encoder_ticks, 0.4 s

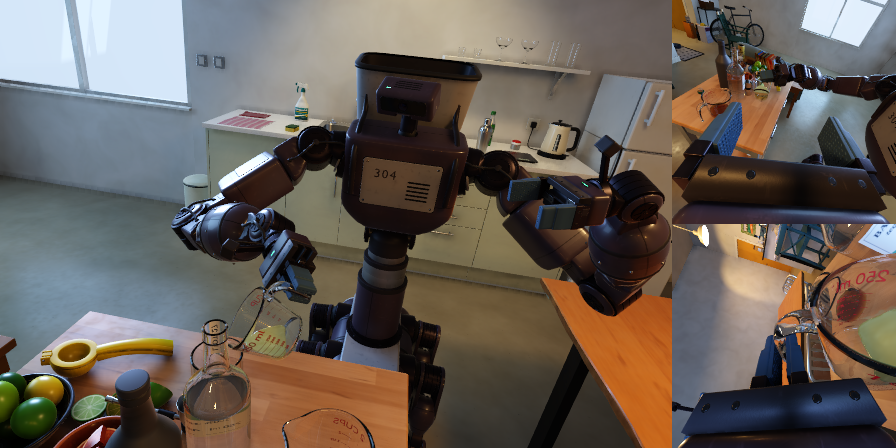R joints 41 50 -27 121 26 -40 -79, 647 -139 228, 83 55 -14, 14 -45 -88, 9. L joints 38 50 11 124 -67 66 -17, 499 210 380, 22 -97 -14, -97 -23 5, 94. Torso joints 237. Camera 1176 -27 602, -90 -11 -42, -17 98 9
2517,2620,1737,3430,2346,1596,1144,9,2480,2621,2176,3456,1286,2804,1854,94,237

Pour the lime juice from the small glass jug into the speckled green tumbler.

2502,2628,1776,3418,2398,1637,1182,0,2480,2621,2176,3456,1286,2803,1854,94,238
